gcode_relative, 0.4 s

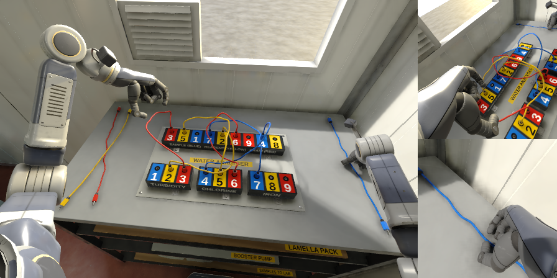R 583 -492 802, 25 9 -96, 34 -94 0, 7, tips 17 30 106, 18 61 107, 6 43 74, -10 40 65, -22 39 59. L 519 199 1052, -19 -28 -94, -84 54 1, 39, tips 15 -10 114, 15 -84 116, 7 -44 74, -10 -40 66, -22 -39 59. Base. Camera 113 7 1387, 68 6 -73, 9 -100 0

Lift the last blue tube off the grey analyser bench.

T1 G91 G1 X1.5 Y-0.2 Z-6.7 A0.1 B0.0 C-0.4 S7.7
T1 M100 (thumb) 0.0 -4.0 1.8
T1 M100 (index) -0.6 6.6 3.0
T1 M100 (middle) 0.0 0.0 3.0
T1 M100 (ring) 0.0 0.0 3.0
T1 M100 (little) 0.0 -1.0 2.0
T2 G91 G1 X0.0 Y0.0 Z0.0 A0.0 B0.0 C0.0 S39.5
